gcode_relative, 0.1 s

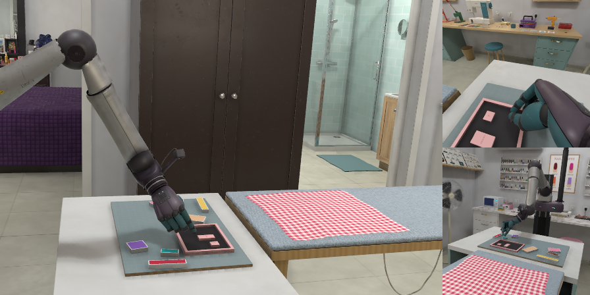R 621 -242 70, 55 -17 -82, -28 -96 1, 0, tips 15 39 125, 17 53 126, 6 44 75, -10 40 66, -22 39 60. Base. Camera 20 -1380 604, 50 84 -23, 86 -50 6

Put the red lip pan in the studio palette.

G91 G1 X-14.6 Y-9.8 Z0.0 A0.0 B0.0 C-0.3 S15.6
M100 (thumb) 0.0 -4.9 0.0
M100 (index) -0.6 5.6 -0.5
